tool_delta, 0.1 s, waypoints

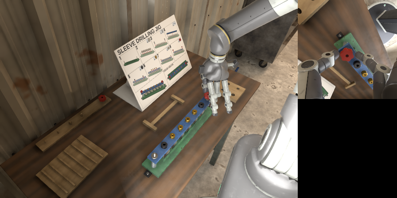R 268 707 719, 1 100 -7, 22 -7 -97, 40, tips 0 -33 176, 30 124 157, 0 30 178, -30 125 157. Base. Camera 816, 1 72 70, 100 -2 0

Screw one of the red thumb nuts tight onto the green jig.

R500500499500500501494t500505500i500500500m500494500r500500500 B500500500
